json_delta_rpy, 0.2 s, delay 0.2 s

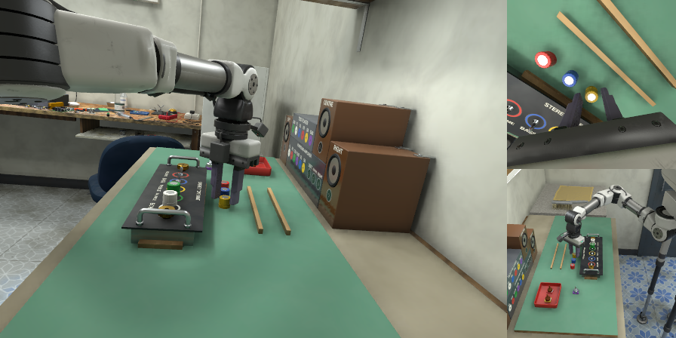R 712 -38 41, 0 -1 -100, 70 -71 0, 35. Base. Camera 579 -616 272, 29 92 -27, 95 -27 12

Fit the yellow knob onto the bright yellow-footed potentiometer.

{"arm": {"position": {"x": -0.3, "y": -0.2, "z": -0.7}, "grip": 0.00}}
